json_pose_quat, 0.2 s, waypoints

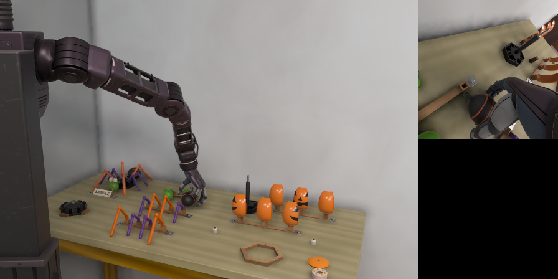R 430 -451 34, 8 41 -91, -18 -89 -42, 68, tips 12 -1 105, 20 80 105, 5 80 105, -8 34 56, -18 33 50. Base. Camera -1007 -462 611, 97 -4 -24, -4 -100 0
{"arm": {"position": [0.430, -0.451, 0.034], "rotation": [0.215, -0.972, 0.097, -0.020], "gripper": 0.068, "thumb": [0.012, -0.001, 0.105], "index": [0.020, 0.080, 0.105], "middle": [0.005, 0.080, 0.105], "ring": [-0.008, 0.034, 0.056], "little": [-0.018, 0.033, 0.050]}, "base": [0.000, 0.000, 0.000]}

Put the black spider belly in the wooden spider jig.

{"arm": {"gripper": 0.058, "thumb": [0.012, 0.003, 0.105], "index": [0.020, 0.074, 0.105], "middle": [0.005, 0.075, 0.105], "ring": [-0.008, 0.034, 0.055]}}
